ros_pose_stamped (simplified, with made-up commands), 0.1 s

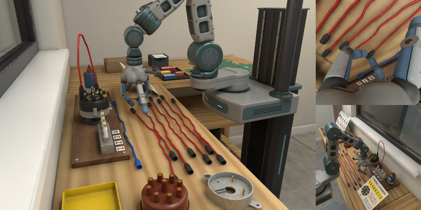R 494 -26 905, 0 -5 -100, 100 1 0, 12, tips 0 -17 156, 123 0 139, 0 14 155, -122 0 140. Base. Camera 755 963 1283, -32 -88 -36, -94 34 -2
pose: {position: {x: 0.4939, y: -0.0256, z: 0.9052}, orientation: {x: 0.704, y: 0.710, z: -0.020, w: 0.019}}
gripper: {position: 0.0125}
thumb: {thumb_x: 0.0000, thumb_y: -0.0171, thumb_z: 0.1560}
index: {index_x: 0.1231, index_y: 0.0000, index_z: 0.1390}
middle: {middle_x: 0.0000, middle_y: 0.0144, middle_z: 0.1551}
ring: {ring_x: -0.1221, ring_y: 0.0000, ring_z: 0.1396}
base: {forward: 0.0000, left: 0.0000, turn_left: 0.000}

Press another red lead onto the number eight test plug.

pose: {position: {x: 0.5034, y: -0.0217, z: 0.8924}, orientation: {x: 0.689, y: 0.725, z: -0.017, w: 0.012}}
gripper: {position: 0.0054}
thumb: {thumb_x: 0.0000, thumb_y: -0.0154, thumb_z: 0.1552}
middle: {middle_x: 0.0000, middle_y: 0.0129, middle_z: 0.1544}
ring: {ring_x: -0.1209, ring_y: 0.0000, ring_z: 0.1406}
